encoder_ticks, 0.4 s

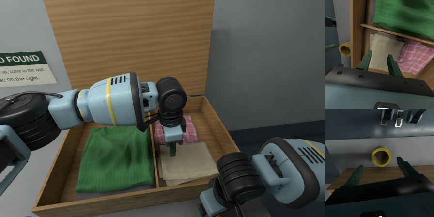R joints 91 43 -96 137 69 -87 75, 292 -150 106, 1 0 -100, -33 94 0, 94. L joints 102 9 -88 88 87 -89 -3, 454 -26 184, -3 -4 -100, 99 15 -3, 44. Torso joints 476. Base. Head 0 40. Camera 151 0 606, 77 0 -64, 0 -100 0
3079,2539,960,3604,2835,1055,2905,94,3212,2154,1046,3046,3041,1033,2015,44,476,0,0,2048,2048,2503

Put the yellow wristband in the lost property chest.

3067,2535,952,3598,2815,1060,2906,94,3212,2154,1046,3046,3041,1033,2015,44,476,0,0,2048,2048,2505
